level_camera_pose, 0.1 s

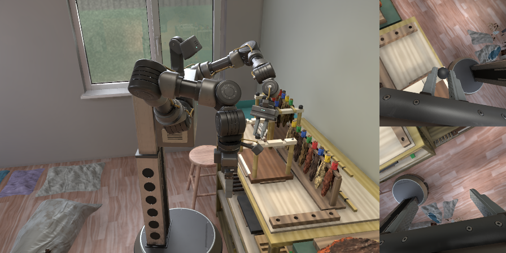R 104 597 773, 0 100 0, -8 0 -100, 110. L 289 661 1192, -29 86 -41, -83 0 56, 23. Camera 931, -1 46 89, 100 3 0
R526649443500600500492500400110 L572665548471586459417500556023

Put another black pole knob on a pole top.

L572668549471586459417500556000
